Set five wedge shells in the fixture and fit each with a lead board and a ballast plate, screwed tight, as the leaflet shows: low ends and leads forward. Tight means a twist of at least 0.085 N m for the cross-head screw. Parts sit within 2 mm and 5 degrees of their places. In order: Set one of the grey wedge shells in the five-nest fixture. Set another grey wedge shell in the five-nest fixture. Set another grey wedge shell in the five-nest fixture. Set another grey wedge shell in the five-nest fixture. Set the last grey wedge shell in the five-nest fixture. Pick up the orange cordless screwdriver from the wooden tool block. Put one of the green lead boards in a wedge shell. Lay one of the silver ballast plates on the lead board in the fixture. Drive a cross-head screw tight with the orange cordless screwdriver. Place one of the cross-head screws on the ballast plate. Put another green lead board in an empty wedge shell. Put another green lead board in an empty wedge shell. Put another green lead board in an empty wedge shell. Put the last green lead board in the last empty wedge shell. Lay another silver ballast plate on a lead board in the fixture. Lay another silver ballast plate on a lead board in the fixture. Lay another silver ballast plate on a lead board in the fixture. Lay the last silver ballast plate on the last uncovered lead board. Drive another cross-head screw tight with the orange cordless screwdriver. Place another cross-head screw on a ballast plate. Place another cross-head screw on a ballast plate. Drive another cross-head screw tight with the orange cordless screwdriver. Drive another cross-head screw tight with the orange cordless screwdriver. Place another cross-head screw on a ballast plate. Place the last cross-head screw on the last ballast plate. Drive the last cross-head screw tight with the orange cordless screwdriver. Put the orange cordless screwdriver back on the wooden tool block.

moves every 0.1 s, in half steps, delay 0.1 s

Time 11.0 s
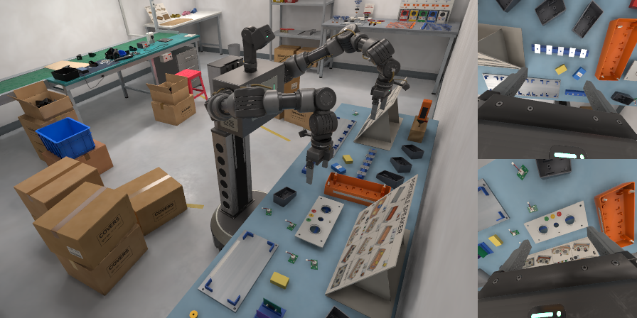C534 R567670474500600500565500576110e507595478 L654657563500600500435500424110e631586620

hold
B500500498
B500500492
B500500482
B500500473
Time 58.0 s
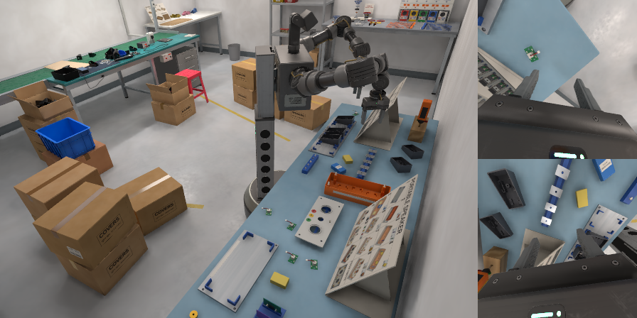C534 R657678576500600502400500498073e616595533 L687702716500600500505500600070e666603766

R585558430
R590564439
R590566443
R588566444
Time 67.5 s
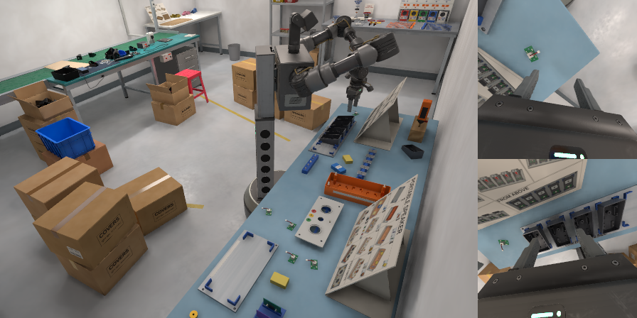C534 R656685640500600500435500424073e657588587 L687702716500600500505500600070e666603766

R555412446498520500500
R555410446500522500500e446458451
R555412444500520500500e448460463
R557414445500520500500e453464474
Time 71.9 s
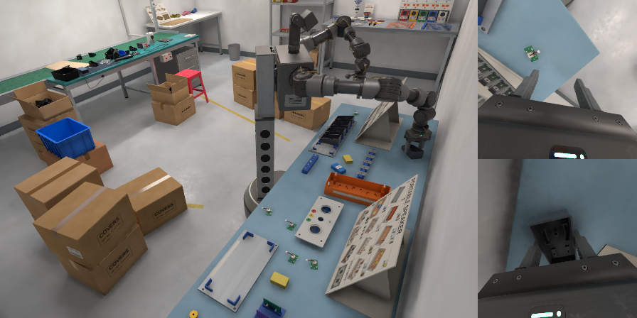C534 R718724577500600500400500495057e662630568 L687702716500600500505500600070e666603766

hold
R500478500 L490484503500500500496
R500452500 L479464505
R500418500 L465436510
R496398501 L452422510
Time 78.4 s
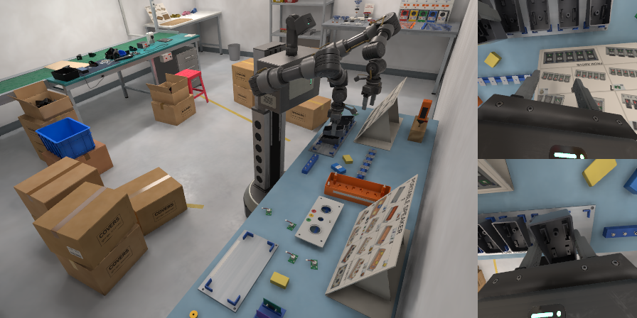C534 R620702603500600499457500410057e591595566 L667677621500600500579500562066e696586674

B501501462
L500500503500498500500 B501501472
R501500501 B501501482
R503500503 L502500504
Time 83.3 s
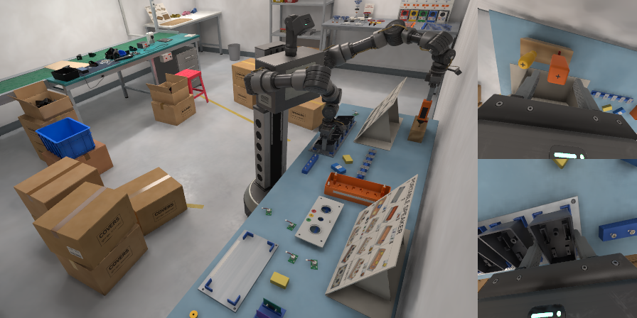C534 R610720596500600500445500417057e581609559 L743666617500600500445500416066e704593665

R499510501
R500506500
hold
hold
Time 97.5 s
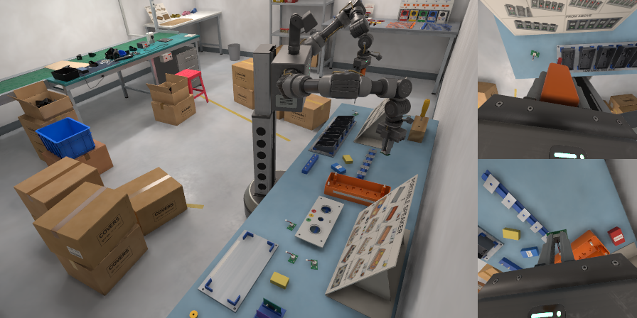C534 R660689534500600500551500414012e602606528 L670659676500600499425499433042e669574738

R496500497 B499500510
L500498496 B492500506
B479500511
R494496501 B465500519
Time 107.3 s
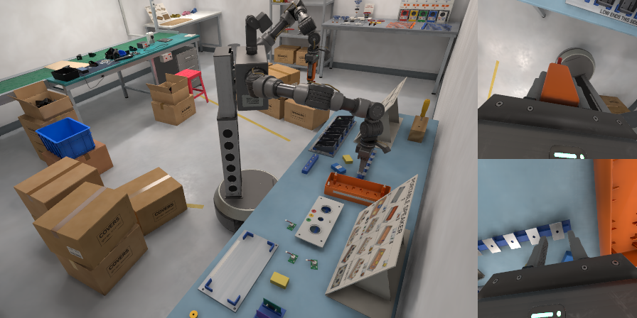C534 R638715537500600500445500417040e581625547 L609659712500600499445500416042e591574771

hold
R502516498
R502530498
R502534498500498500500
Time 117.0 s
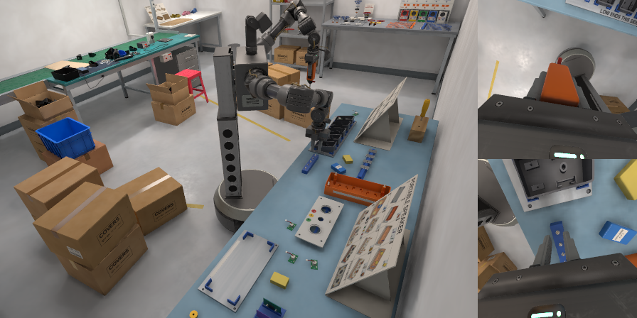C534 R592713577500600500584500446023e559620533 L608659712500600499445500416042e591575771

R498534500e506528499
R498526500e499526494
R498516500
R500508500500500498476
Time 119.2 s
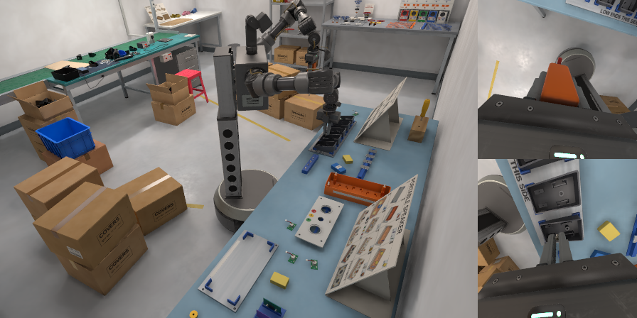C534 R612702603500600500584500446008e583610552 L609659712500600499445500416042e591574771

R573500596500500500500e573492598
R573500596e564492599
R571500597
R573498596
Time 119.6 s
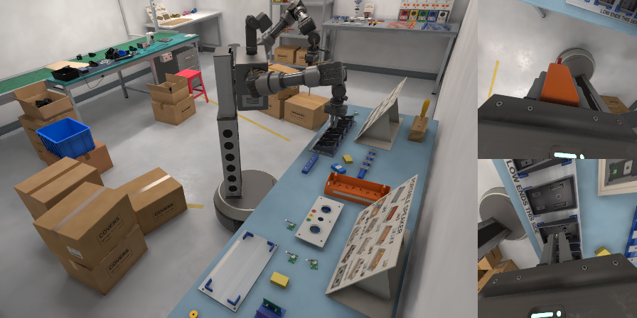C534 R626702621499600500584500446008e597609571 L609659712500600499445500416042e591574771

R573500596
R571500593
R573500596
R571500593
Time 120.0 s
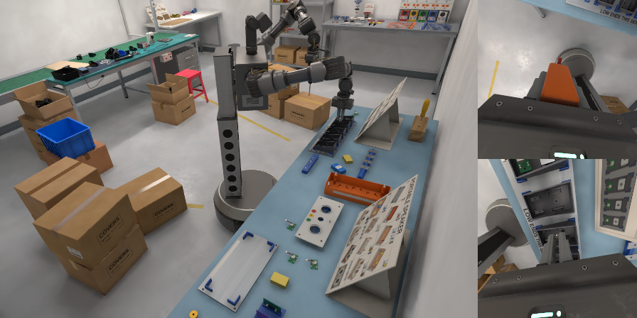C534 R640702640499600500584501446008e607610591 L609659712500600499445500416042e591574771

R571500595
R569502591
R566514587
R558526572
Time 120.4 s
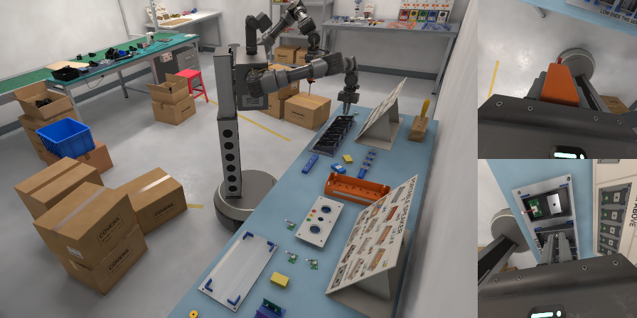C534 R653703658499600500584501446008e612613614 L609659712500600499445500416042e591574771

R539540547
R520542521
R506530503
R500512498
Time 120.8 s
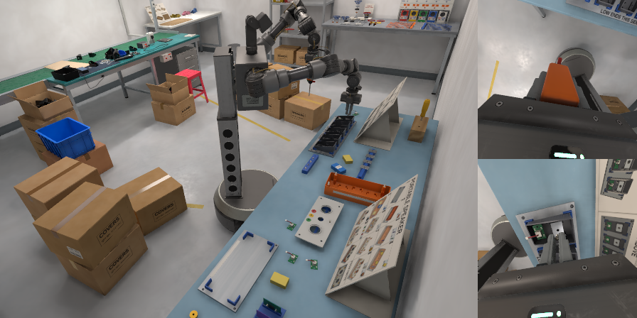C534 R660710667499600500584500446008e612621631 L609659712500600499446499416042e591574771

hold
hold
hold
R500514498
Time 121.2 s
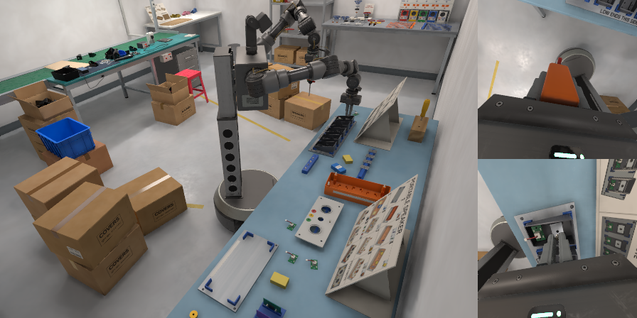C534 R660711666500600500584500446008e612622631 L609659712500600499445500416042e591574771

R500526498
R498530498
R500522500
R500514500
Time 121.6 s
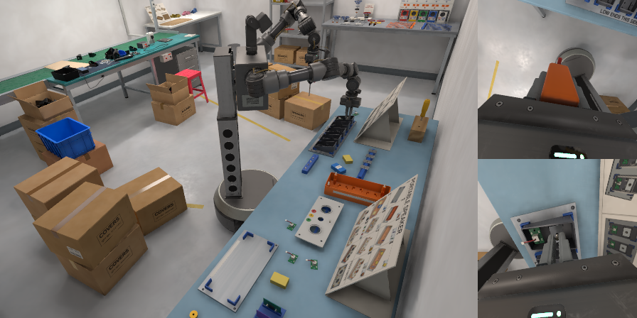C534 R660715666500600500584500446008e613624631 L609659712500600499445500416042e591574771

R500508500
hold
hold
R500500500500500500514
R500500500500500500510
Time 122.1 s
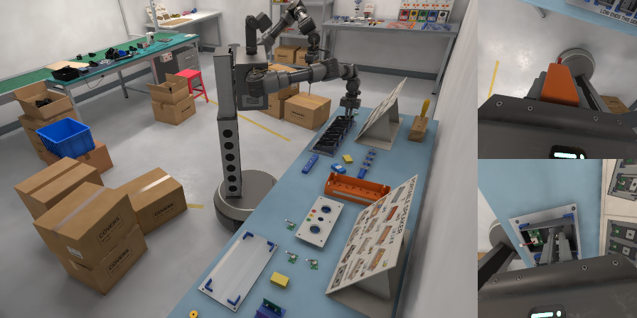C534 R660716666500600500584500446008e613626631 L609659712500600499445500416042e591574771

hold
hold
R498496500
R498476500
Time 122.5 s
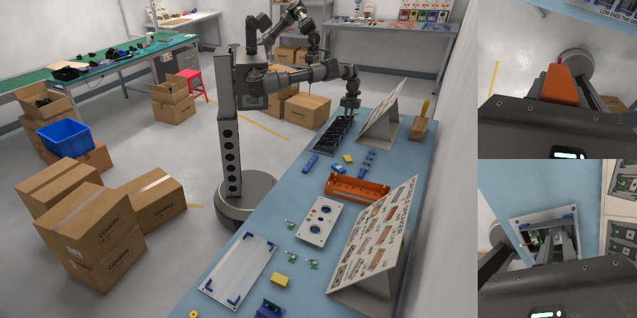C534 R660716666500600500584500446018e613626631 L609659712500600499445500416042e591574771

R499454496500500500514
R496430481
R489422460
R483436425
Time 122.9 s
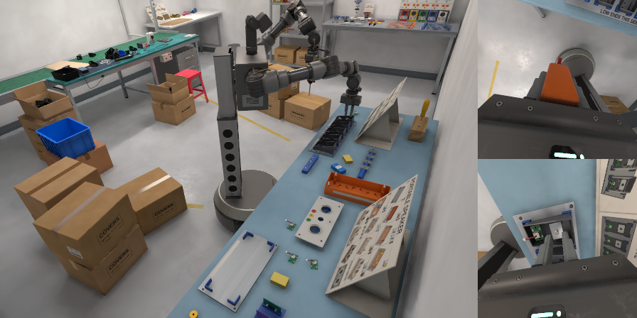C534 R660709665500600500584500446026e612621629 L609659712500600499445499416042e591574771

R476464398
R474484382
R473488380e480472383
R472488382
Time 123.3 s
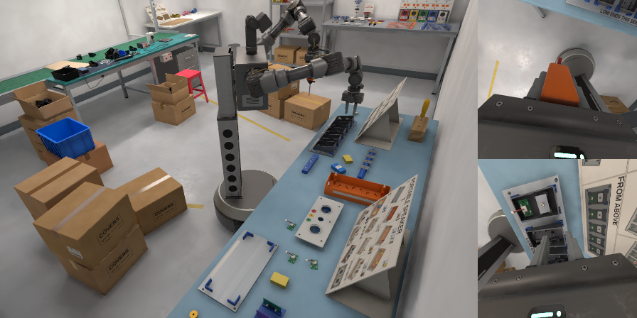C534 R656700648500600500584500446032e611612610 L609659712500600499445499416042e591574771

R470488381
R472488382500500500500
R473488380
R473488380
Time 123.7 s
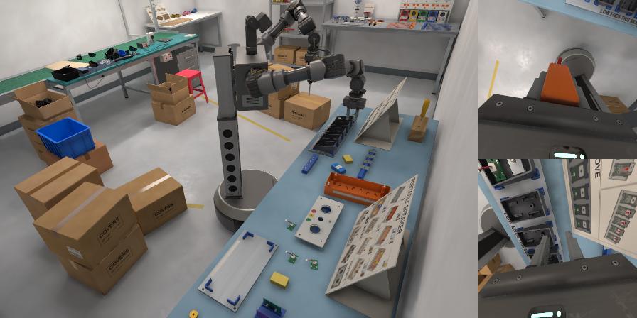C534 R651698626500600500584500446032e605608589 L609659712500600499446499416042e591575771

R472488382
R472488382
R472488382
R471488379e446490429
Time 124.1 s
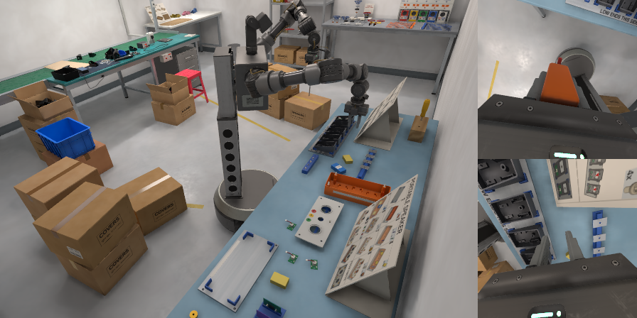C534 R646696603500600500584500446032e596606571 L609659712500600499445499416042e591575771

R472490382
R472488382
R472488382
R472488382
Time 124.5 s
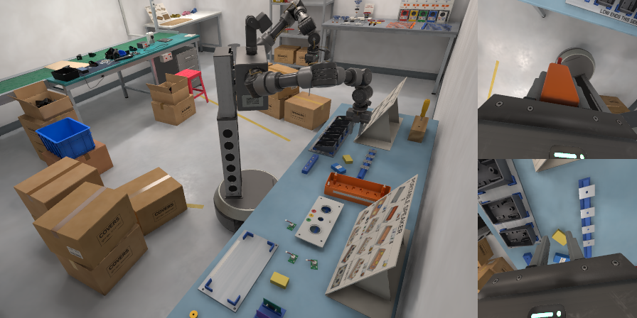C534 R640694580500600500584500446032e586605557 L609659712500600499445499416042e591575771

R473488380
R472488382
R472488382
R474490386e467496476
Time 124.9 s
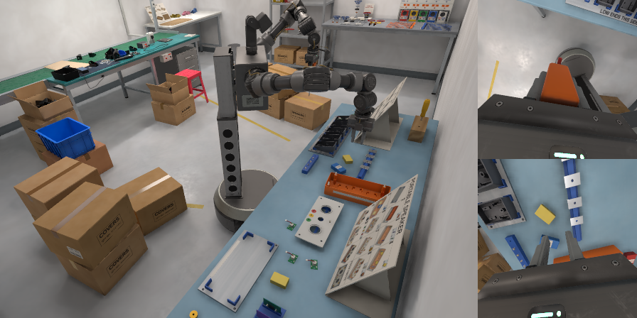C534 R635692557500600501584500446032e576606548 L609659712500600499445500416042e591575771

R477490392
R480490415
R485494440
R492496469
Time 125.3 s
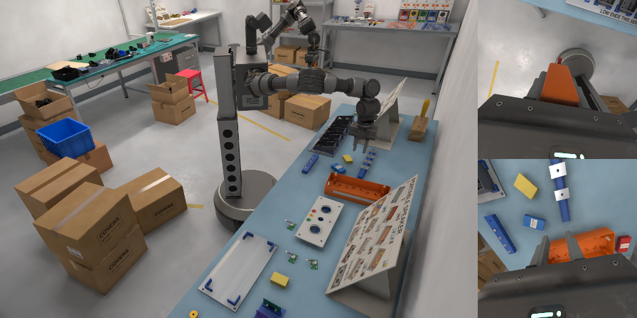C534 R630690536500600501584500446032e571606544 L609659712500600499445500416042e591574771

R498498488
hold
hold
hold
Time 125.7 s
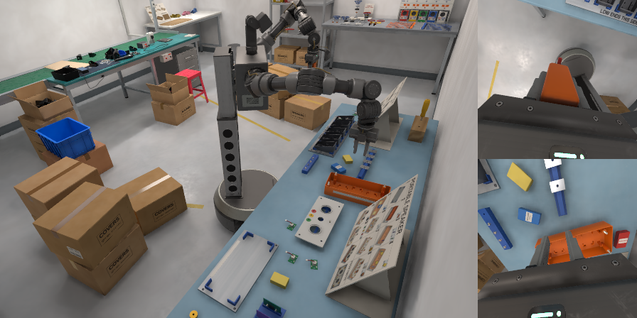C534 R629689532500600500584500446032e570606543 L609659712500600499445500416042e591574771

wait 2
B500500496
B500500490
B500500482
B500500474
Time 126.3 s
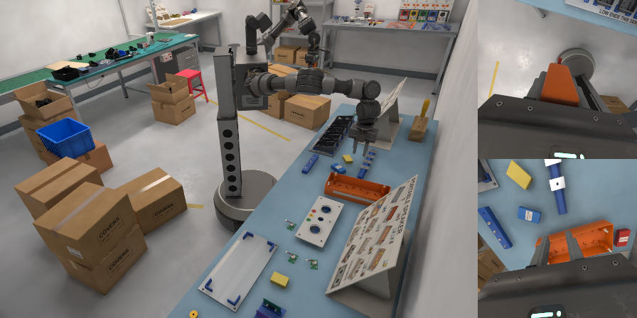C534 R628689531500600500583500445032e569606543 L609659711500600499445499417042e592574770

R496500498 B500500465
B500500458
R496500498 L498498498 B500500452
B500500446
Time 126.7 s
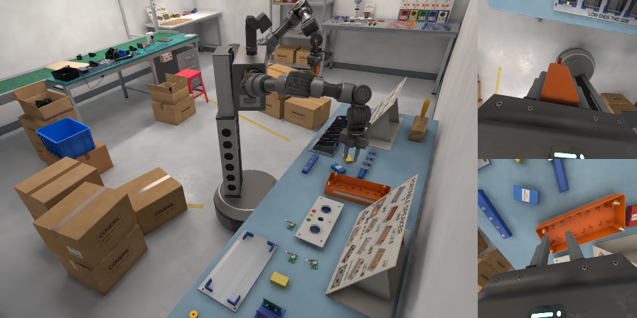C534 R613689520500600500578500437032e555606537 L611659701500600499437499422042e600574762

R498500498 B500500441
L500496498 B500500434
B500500429
B500500425
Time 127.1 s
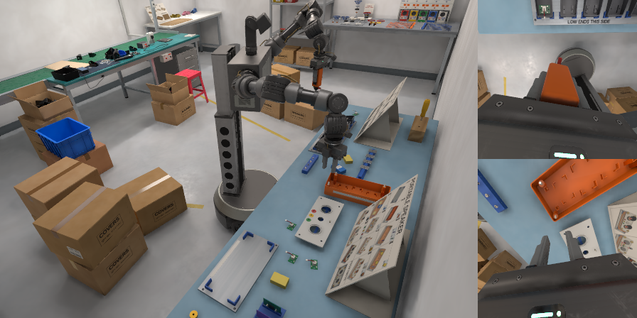C534 R584689504500600500566500425032e530606530 L612659682500600499425499434042e612574744

R496500499 B500500422
B501500417
L498498501 B501500415
B500500414
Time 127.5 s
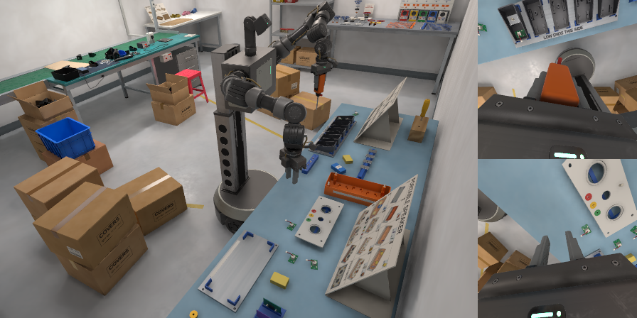C534 R541690490500600500548500412032e494606528 L609659657500600499412500452042e622574718

B500500411
B500500410
B500500411
B500500412
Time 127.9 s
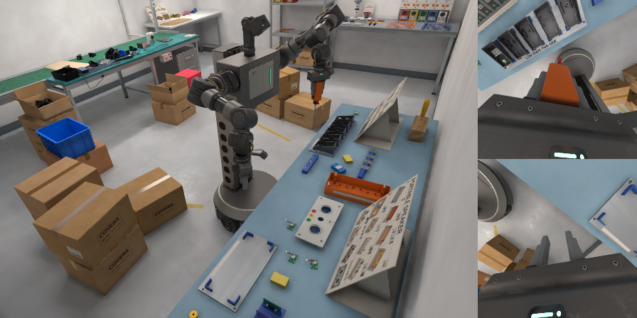C534 R491690487500600500525500403032e456606535 L599659632500600500403500476042e627574687

B501500415
B501500416
B500500417
B500500422
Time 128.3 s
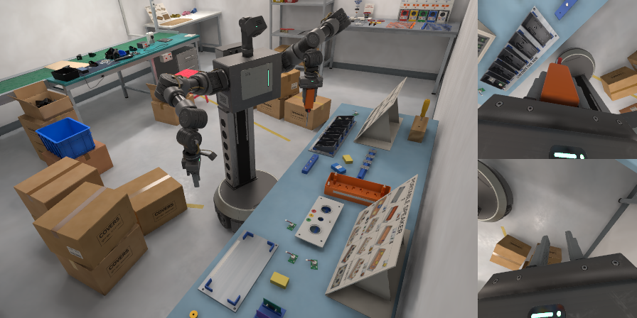C534 R444690495500600500500500400032e421606551 L584659610500600500400500500042e624574656

B500500427
R502498501 B500500433
B500500438
B501500443
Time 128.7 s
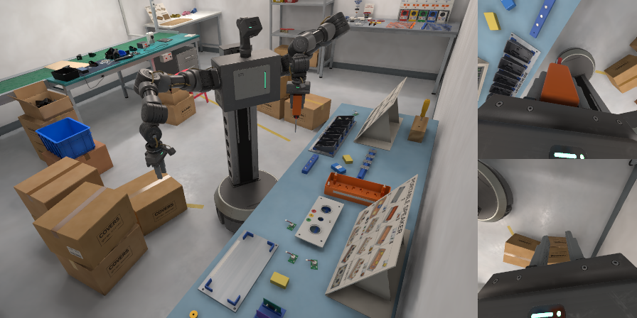C534 R405690513500600500479500402032e395606572 L566659594500600500402500522042e616574631

R502498501 B501500449
L502498501 B500500456
B500500464
R502498501 L503498503 B500500471
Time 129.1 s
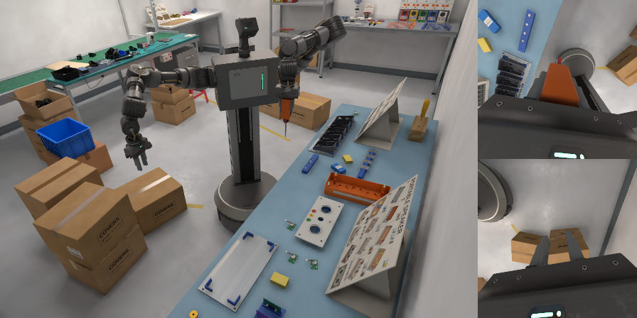C534 R380690529500600500464500407032e379606589 L552659586500600500407500536042e607574615

R504498499 B500500478
B500500485
R502500499 L502498501
B506500499
